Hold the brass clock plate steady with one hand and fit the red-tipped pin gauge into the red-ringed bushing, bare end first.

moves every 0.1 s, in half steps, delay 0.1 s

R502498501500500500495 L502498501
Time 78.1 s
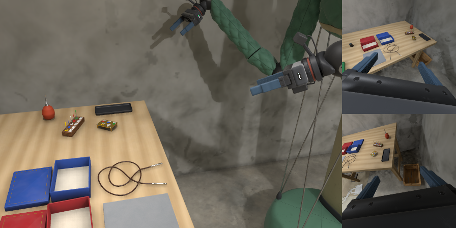C528 R506599653428560465459505591110e631639617 L557589457414545525537519591110e711630453

R493502490 L492502509
R480508476500500500486 L477510523500500500496
R461516455499500502500 L455522539501500498500
R445522437499502502491 L435534553503500497497
R436524422501502503500 L423540560503500497500
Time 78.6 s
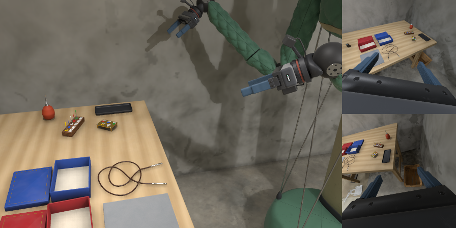C528 R501602646428560465459505591088e630638613 L550592462415546525537518591103e706631456

R433526418501502503491 L421542566503500497497e423520551
R436526422501502503500 L424540563502500496500e425518552
R437524420498502504491 L424540565503500497497e425514552
R438524423 L426538564503500497500e429510547
R435526419501502503491e477488468 L424540565e428508549
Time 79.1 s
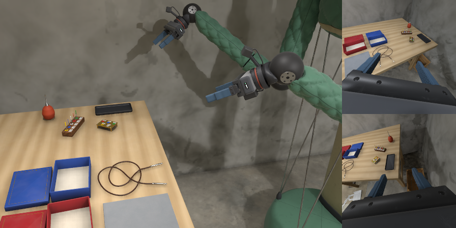C528 R483609625426559466461504592069e625636600 L529604479416547527538514592097e689636468

R432526420501502503500e477490483 L424542565502500496500e428504549
R436526422501502503491e476492490 L423540562503500497495e429502547
R436526422e474490491 L422538564503500497500e427498547
R435526419500502504491e468486479 L422542564503500497497e428496549
R434524421e463480469 L424540563503500497500e429492547
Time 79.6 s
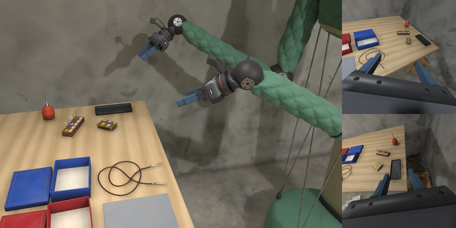C528 R465617604425558467462503592043e620633594 L509615495418549529538511592089e672637481

R437524420499502502491e461482481 L425540561503500497497e430492546
R435524419499502502500e456482485 L423540562e426488544
R436526422501502503491e456478476 L425540561502500496497e429484543
R434524416500502504500e452472466 L424540563503500497500e425480541
R436526422501502503491e450468465 L425540561503500497500e426478540
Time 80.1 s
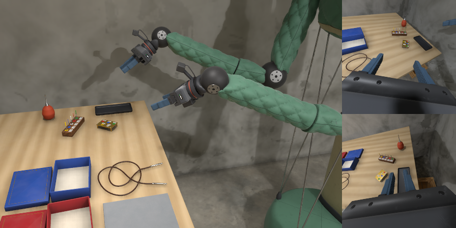C528 R445625582423556469463502593024e609627586 L486627513419551531539507592083e653634496

R436528422499502502500e446466468 L424546558503500497500e426476540
R437530424499502502500e444464473 L425546557502500496497
R436538426501502503500e441462476 L428550556502500496500
R435542430501502503500e437460479 L428552554503500497500
R435548434500502504500e432458486 L430560550503500497500
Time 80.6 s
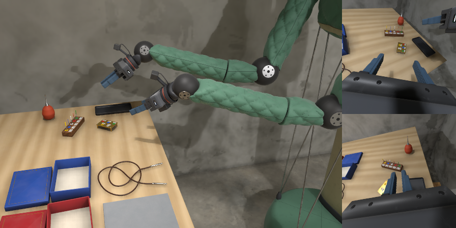C528 R428635562422555470465501594015e597619579 L466641529421552532540503592080e636628505

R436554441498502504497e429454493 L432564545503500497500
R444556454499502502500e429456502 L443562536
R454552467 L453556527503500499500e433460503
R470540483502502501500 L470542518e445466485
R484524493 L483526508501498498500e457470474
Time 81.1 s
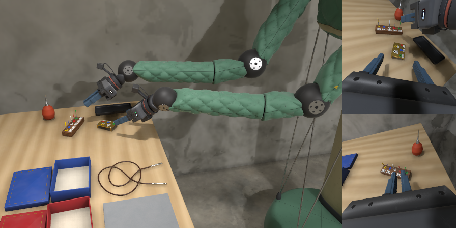C528 R413649551420553471466500594012e584611578 L451657538422553534540500592080e621620508

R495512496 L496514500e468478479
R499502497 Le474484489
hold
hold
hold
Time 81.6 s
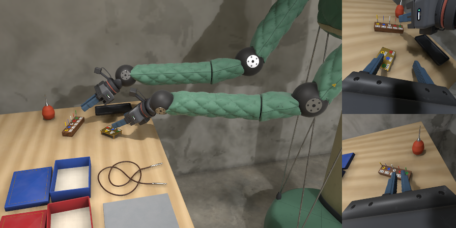C528 R412651551420553472466500594012e583610579 L450659538422553533539500592080e620619506

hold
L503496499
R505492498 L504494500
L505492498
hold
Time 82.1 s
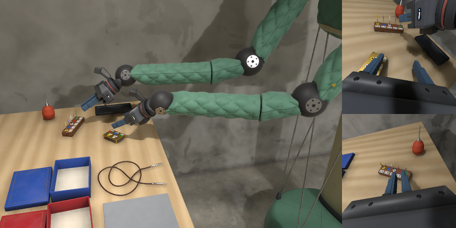C528 R412651551420553472466500594012e583610579 L450659538422553533539500592080e620619506

hold
L502496501
R501496498 L504496495500502500500
R495502496499504502500 L514490469500508500500
R486510492499510502500 L522486435500516500500
R475520487500518500500 L529490410501522498500e494490410
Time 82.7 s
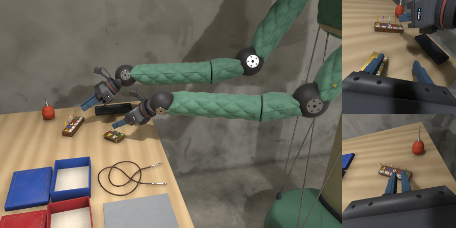C528 R412652551420553472467500595012e582609578 L451658536423554534541500591080e620619503

R467524486500520500500e437432464 L533498405499522497500e495486413
R470522485500514500500e432426470 L527502424500518500500e492484433
R477516488500508500503e435432485 L518502453500514500500e487482459
R484510497e443444497 L511500479
R491504500e452456505 L505496493
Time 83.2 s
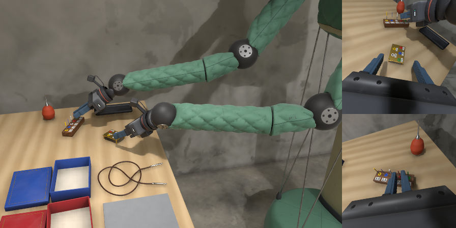C528 R403658547417552482480500598014e572596570 L457659516430555547556500583080e623619483

R499500502500500500495
hold
hold
R505498504 L503496499
hold
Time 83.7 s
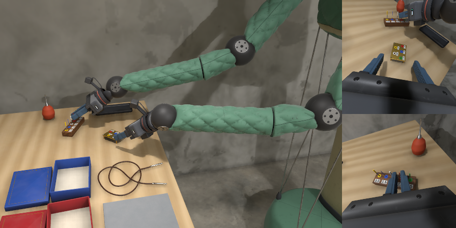C528 R402659546417552482479501598010e571595569 L457658515431555547556500583080e623619483

hold
hold
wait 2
L503496503
hold
L503496503
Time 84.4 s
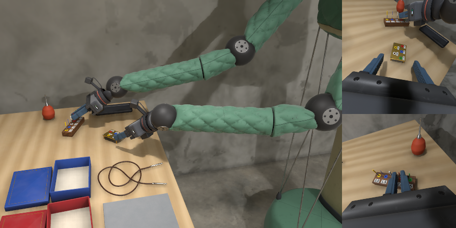C528 R402659547417552482480501598010e571595569 L457658516431555547556500583080e623619483

hold
hold
L492508508500500500497
L481520514500500500484
L472526518
L473526517500500500479
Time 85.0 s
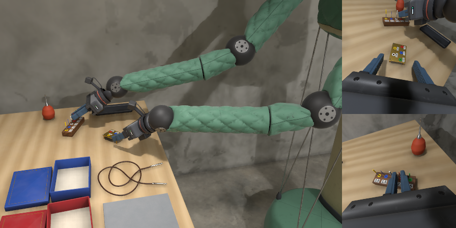C528 R402659547417552482480501598010e571595569 L455661518431555547556500583070e620617485

L478518515
R505496504 L487510510
L496502505
hold
hold
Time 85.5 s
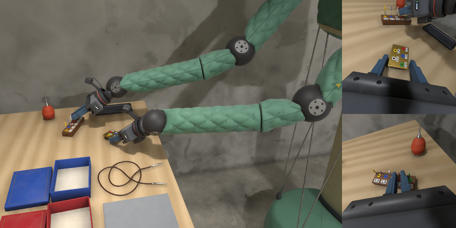C528 R402659547417552482480501598010e571595569 L450666520431555547556500583059e614613488

L503496499500498500484
hold
L502496501500500500500
hold
hold
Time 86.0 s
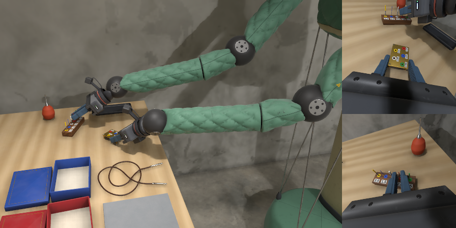C528 R402659547417552482480501598010e571595569 L450666520431555547556500583050e614613489

hold
L504496500500500500490
R505496504500500500497
hold
R504496506
hold
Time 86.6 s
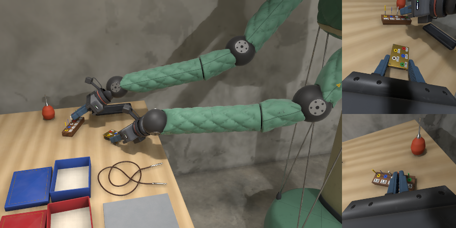C528 R402659547417552482479501598004e571595569 L450666520431555547556500583050e614614489

hold
hold
hold
hold
hold
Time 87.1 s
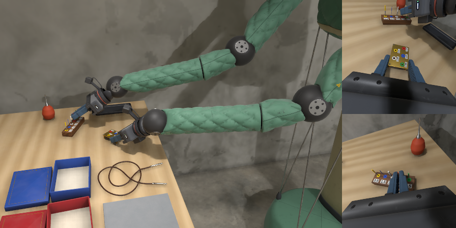C528 R402659547417552482479501598004e571596569 L450666520431555547556500583050e614614489

R505496504502500501495
hold
hold
R504492502
R504488502
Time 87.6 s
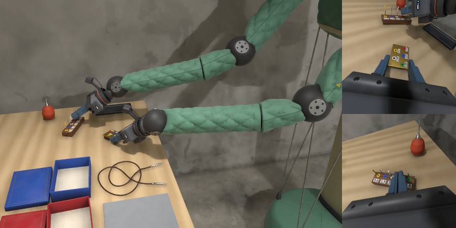C528 R402659547417552482479500598001e571596569 L450666520431555547556500583050e614614489

R504482502
R503478503
R503476503
R503478503
R504478502
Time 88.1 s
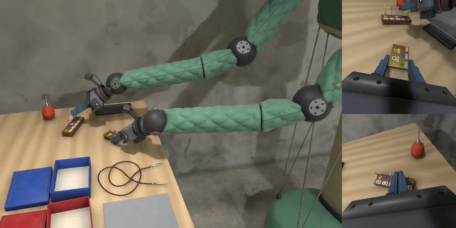C528 R402655547417552482479500598001e572596567 L450666520431555547556500583050e614614489

R503480503
hold
hold
R504496502
hold
R510494498500498500500
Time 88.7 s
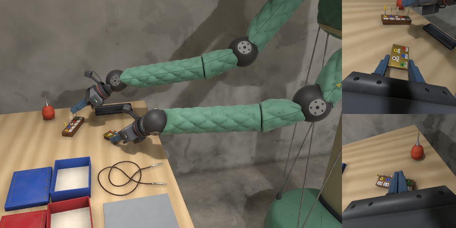C528 R402653547417552482479500598001e573596566 L450666520431555547556500583050e614614488

R523490493500492500500 L502498501
R542488484500482500500
R560486474500472500500
R570486465500466500500
R576488461500462500500
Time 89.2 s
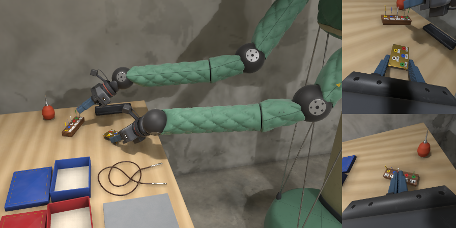C528 R411650543420553471466500594001e580602567 L450666520430555547556500583050e614613489

R577492459500462500500
R578496462500462500500e525534537
R580498461498460499500e523532538
R579502465498462499500
R574506467498464499500
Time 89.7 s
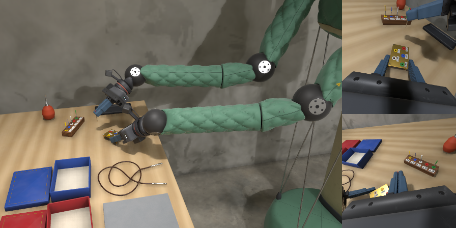C528 R433650532436553445435500576001e595616574 L450666520430555547556500583050e614613489

R560512472500470500500
R544514480500478500500
R528516486500486500500
R514510493
R507508499
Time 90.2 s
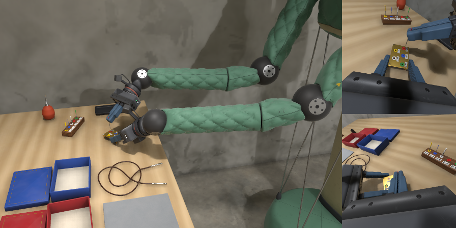C528 R443654527446553435423500564001e599619577 L450666520430555547556500583050e614613489

R504506502
hold
hold
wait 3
R503498499497500503500
R503498499494500504500
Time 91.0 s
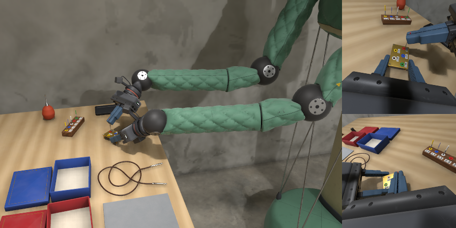C528 R443655527446553435423500564001e599620577 L450666520430555547556500583050e614613489

hold
R502496501497500503500
hold
hold
hold
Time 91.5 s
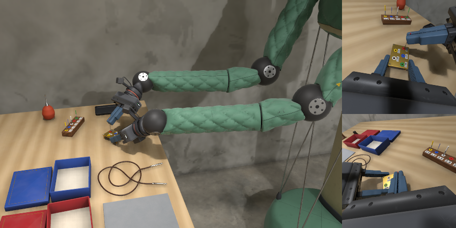C528 R443655527445550433423500564001e600620578 L450666520430555547556500583050e614613489

hold
R501498498
R501500498
R501502498
hold
R502500501
hold
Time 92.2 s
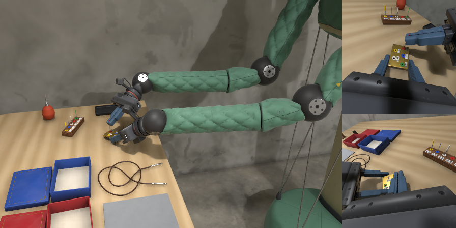C528 R442656527445550433423500564001e599620578 L450666520430555547556500583050e614613489

R502500501
hold
hold
hold
R504500500
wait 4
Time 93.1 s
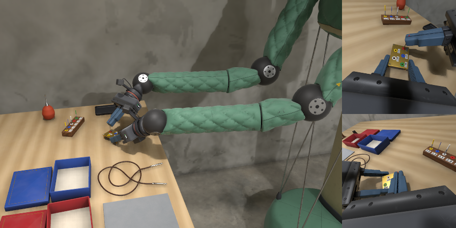C528 R443657527445550433423500564001e600620578 L450666520431555547556500583050e614613489

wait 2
R502498501
R502502501
R500504500
R500506500
R502506501
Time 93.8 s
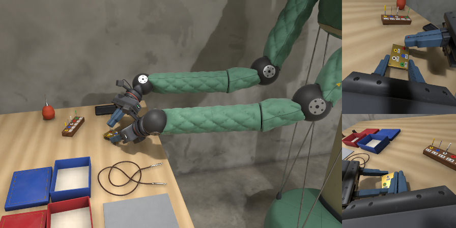C528 R443658527445550433423500564001e599620578 L450666520430555547556500583050e614613489

R502508501
R502506501
R502504501
R502502501
R502502501
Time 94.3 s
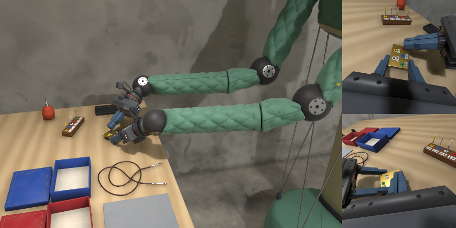C528 R443660527445550433423500564001e599620578 L450666520430555547556500583050e614613489

hold
hold
R502498501500500500513 L504498500500500500512
hold
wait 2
L502494501
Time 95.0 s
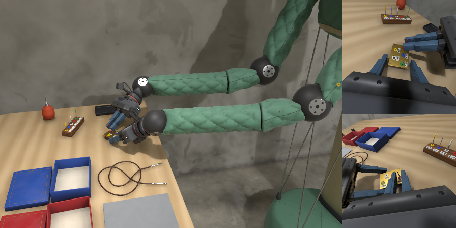C528 R442661527445550433423500564014e599620578 L450666520430555547556500583062e614613489

hold
R507490503 L508488497
R516478514 L517476490
R524462526 L530460481
R531446538e514520537 L542442475
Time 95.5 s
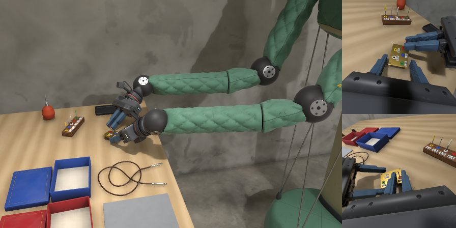C528 R444659528445550433423500564014e600621578 L451665520430555547556500583062e616614487

R536434542500500500514e513526554 L548432471500500500510
R538432547 L548426471e533514471
R533436540499498502523 L544432475500502500516e526510476
R526448531 L533446480
R519462521500500500503 L524460484
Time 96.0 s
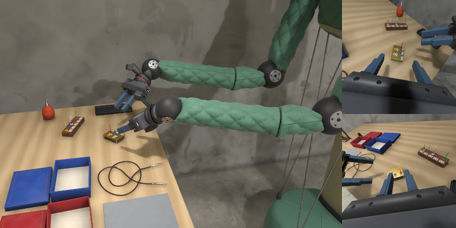C528 R453643539445550433423500564037e610628587 L463647512431555547556500583078e629621478

R513472515 L516472489
R508482508 L511482494
R505490504
R504494502 L504494502500500500503
hold
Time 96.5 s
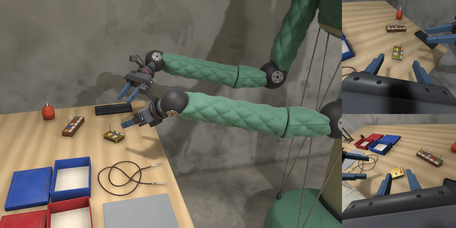C528 R455638542445550433423500564040e611628587 L466643510431555547556500583078e631621476

hold
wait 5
R501496503
hold
hold
hold
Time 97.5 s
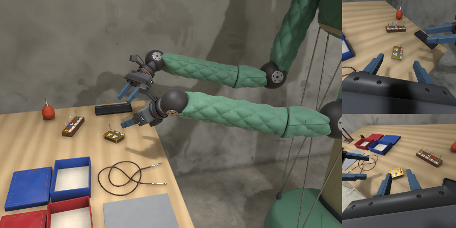C528 R455638542445550433423500564040e611628587 L466642510431555547556500583081e631621476

hold
hold
hold
hold
hold
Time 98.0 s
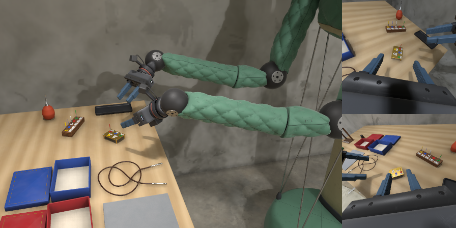C528 R455638542445550433423500564040e611628587 L466642510431555547556500583081e631621476

hold
hold
hold
hold
hold
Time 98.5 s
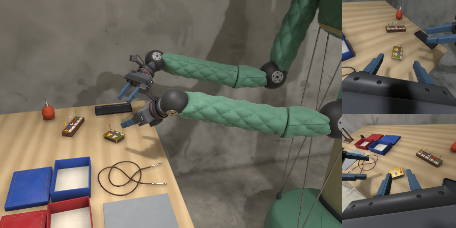C528 R455638542445550433423500564040e611628587 L466642510431555547556500583081e631621476

done
